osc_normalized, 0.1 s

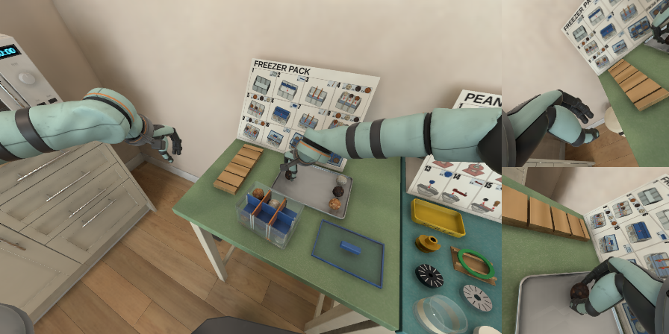R 583 -16 24, -8 -3 -100, 92 39 -9, 16, tips 12 19 105, 13 58 105, 6 37 59. L 483 303 152, 1 0 -100, -100 1 -1, 18, tips 12 -24 105, 20 -54 105, 6 -55 105. Base. Camera 149 18 499, 67 15 -72, 19 -98 -3

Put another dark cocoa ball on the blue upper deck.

[-0.008, 0.001, 0.051, 0.000, 0.000, 0.000, 0.98, 0.000, 0.000, 0.000, 0.000, 0.000, 0.000, 0.000, 0.000, 0.000, 0.000, 0.000, 0.000, 0.000, 0.000, 0.000, 0.56, 0.000, 0.000, 0.000, 0.000, 0.000, 0.000, 0.000, 0.000, 0.000, 0.000, 0.000, 0.000]
